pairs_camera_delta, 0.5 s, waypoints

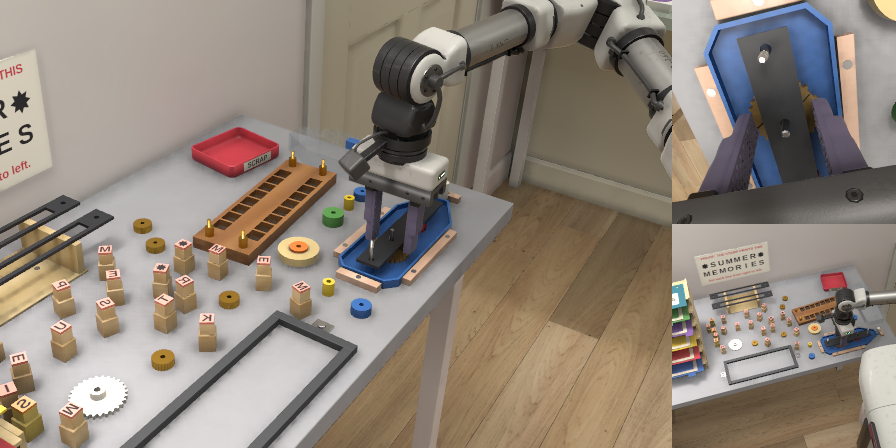R 71 15 1063, -5 85 53, -86 -31 41, 44. Camera 602, 5 -85 -53

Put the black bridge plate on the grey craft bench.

position x=+0 y=-3 z=-2 rotation rx=+0.0 ry=+0.0 rz=+0.0 grip=-19
